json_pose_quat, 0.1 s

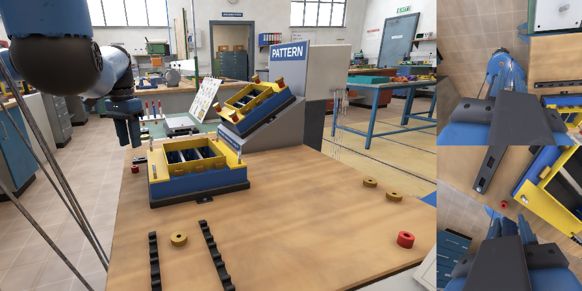R 287 8 104, 0 -1 -100, 17 -99 1, 38. L 335 300 173, 1 0 -100, 64 -77 1, 22. Base. Camera -64 -588 313, 74 58 -34, 60 -80 -4
{"right": {"position": [0.287, 0.008, 0.104], "rotation": [0.006, 0.996, 0.086, 0.001], "gripper": 0.038}, "left": {"position": [0.335, 0.300, 0.173], "rotation": [0.003, 0.940, 0.341, 0.005], "gripper": 0.022}, "base": [0.000, 0.000, 0.000]}

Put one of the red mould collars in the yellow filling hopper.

{"right": {"position": [0.295, 0.022, 0.067], "rotation": [0.002, 1.000, -0.011, 0.002]}, "left": {"position": [0.335, 0.299, 0.173]}}
